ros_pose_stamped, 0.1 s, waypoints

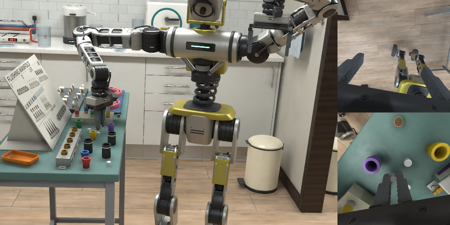R 301 -348 33, 0 0 -100, 97 -25 1, 12. L 338 272 389, 0 0 -100, 0 -100 0, 110. Base. Camera 1832 334 626, -92 -24 -30, -27 96 5
right_pose: {position: {x: 0.3012, y: -0.3482, z: 0.0327}, orientation: {x: 0.791, y: 0.612, z: 0.001, w: 0.002}}
right_gripper: {position: 0.0125}
left_pose: {position: {x: 0.3375, y: 0.2722, z: 0.3895}, orientation: {x: 1.000, y: 0.001, z: 0.000, w: 0.000}}
left_gripper: {position: 0.1100}
base: {forward: 0.0000, left: 0.0000, turn_left: 0.000}

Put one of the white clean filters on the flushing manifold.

right_pose: {position: {x: 0.3793, y: -0.3680, z: 0.0727}, orientation: {x: 0.791, y: 0.611, z: 0.000, w: 0.002}}
right_gripper: {position: 0.0004}
left_pose: {position: {x: 0.3371, y: 0.2726, z: 0.3900}, orientation: {x: 1.000, y: 0.001, z: 0.000, w: 0.000}}
base: {forward: 0.0002, left: 0.0000, turn_left: 0.001}
